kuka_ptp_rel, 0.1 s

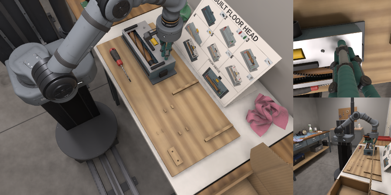R joints -21 -76 46 77 -19 67 -48, 160 496 97, 1 0 -100, 80 59 0, 10. Torso joints 791. Base. Camera 652 127 894, -39 22 -89, 49 87 0

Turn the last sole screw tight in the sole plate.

PTP_REL {A1 0.32, A2 -0.30, A3 0.16, A4 -0.32, A5 0.07, A6 0.13, A7 12.73}
GRIP(0.5)
